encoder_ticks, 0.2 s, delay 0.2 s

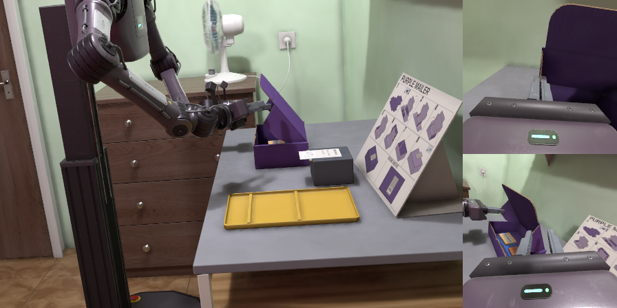R joints 21 69 -76 106 31 23 29, 469 -153 208, 67 75 -2, 68 -60 42, 32. L joints 10 31 -76 90 73 -10 34, 501 147 141, 100 5 0, 5 -100 4, 2. Torso joints 901. Base. Camera 523 -1803 567, -8 95 -29, 99 6 -9
2286,2830,1184,3257,2399,2314,2373,32,2158,2403,1188,3068,2879,1936,2435,2,901,0,0,2048

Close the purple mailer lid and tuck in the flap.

2403,2820,1184,3184,2222,2487,2336,37,2158,2401,1189,3067,2879,1935,2432,0,900,0,0,2048
